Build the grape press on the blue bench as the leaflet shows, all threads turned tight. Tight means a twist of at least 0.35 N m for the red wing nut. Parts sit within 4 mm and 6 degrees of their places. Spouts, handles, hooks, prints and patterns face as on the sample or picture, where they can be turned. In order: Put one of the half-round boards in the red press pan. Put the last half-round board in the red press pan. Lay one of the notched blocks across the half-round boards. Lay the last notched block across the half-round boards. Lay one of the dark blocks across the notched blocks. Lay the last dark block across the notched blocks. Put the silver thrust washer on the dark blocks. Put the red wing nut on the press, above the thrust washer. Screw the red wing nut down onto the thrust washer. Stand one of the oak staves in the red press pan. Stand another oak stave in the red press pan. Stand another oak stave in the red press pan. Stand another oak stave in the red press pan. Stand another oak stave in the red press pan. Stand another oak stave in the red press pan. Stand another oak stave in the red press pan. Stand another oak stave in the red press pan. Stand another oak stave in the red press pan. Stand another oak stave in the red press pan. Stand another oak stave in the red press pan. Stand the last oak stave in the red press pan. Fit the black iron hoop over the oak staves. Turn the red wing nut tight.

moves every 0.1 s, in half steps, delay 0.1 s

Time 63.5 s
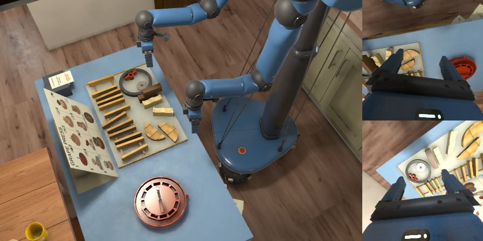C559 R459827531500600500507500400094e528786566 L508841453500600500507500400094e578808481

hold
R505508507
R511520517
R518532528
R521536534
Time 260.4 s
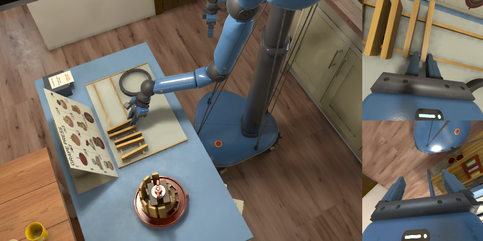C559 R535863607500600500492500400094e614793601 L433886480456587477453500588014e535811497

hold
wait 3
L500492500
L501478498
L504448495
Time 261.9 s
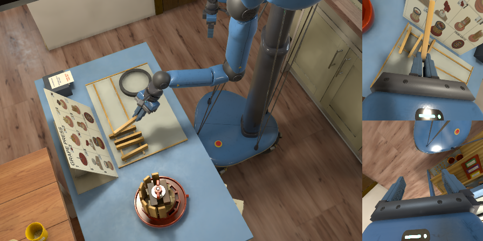C559 R535863607500600500492500400094e614793601 L446845458447579471430478569010e552812498

L550454391524442543500
L550462391525442545500
L550470391526444543500
L549478389528446544500
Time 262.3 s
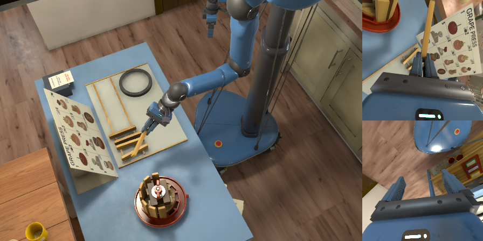C559 R535863607500600500492500400094e614793601 L457835435438567460422444528010e558811503

L548484386531446547500
L547488388534446547500
L547492391537448546500
L545496394540450549500
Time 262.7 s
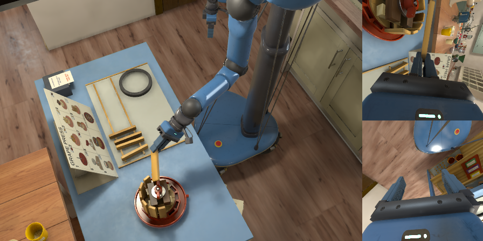C559 R535863607500600500492500400094e614793601 L468832411434556450444419483010e555812504

L543500395543452549500
L542506400545454549500
L540508403548454548500
L536512407553454549500
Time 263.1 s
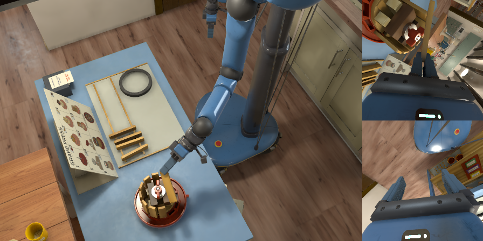C559 R535863607500600500492500400094e614793601 L477833388434549444489419442010e549812495

L534516413557454550500
L529518422557454550500
L524520431558456549500
L517524446554460545500
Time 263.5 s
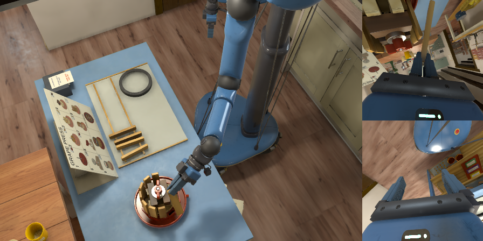C559 R535863607500600500492500400094e614793601 L484836370435549442539456419010e545810482

L511526459547464540500
L502524476535474530500
L497520487523484516500
L497512495511490509500
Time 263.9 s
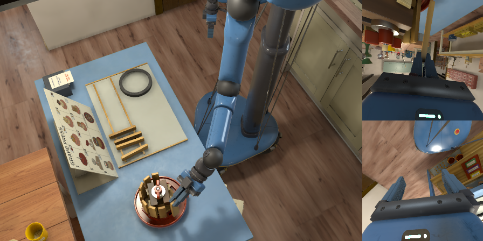C559 R535863607500600500492500400094e614793601 L485842362435550443564496423010e544808473

L497506500
L499504502
hold
hold
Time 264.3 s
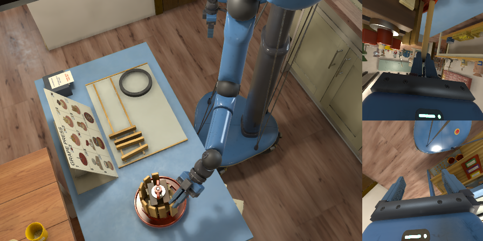C559 R535863607500600500492500400094e614793601 L485843361435550442567500425010e543808472

L497504503
L494508508
L487512515
L483514520
L487520515
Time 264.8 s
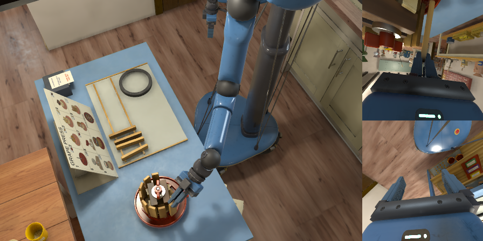C559 R535863607500600500492500400094e614793601 L483845363435550442567500425010e543808474

L494526508
L499532504
L500530500
L501522498
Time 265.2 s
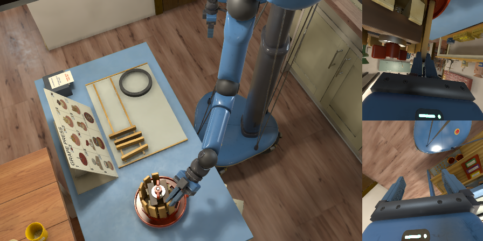C559 R535863607500600500492500400094e614793601 L481851365435550442566500425010e543809475

L500514500
L502506501501500498500
hold
L500498500
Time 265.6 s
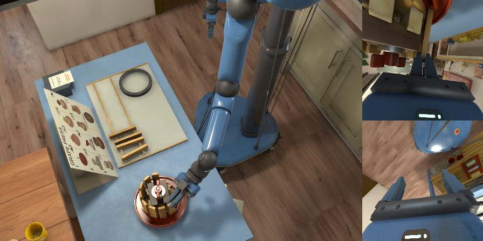C559 R535863607500600500492500400094e614793601 L481854365435550442566500425010e543808474

hold
L500500500500500500510
L500500500500500500507
hold
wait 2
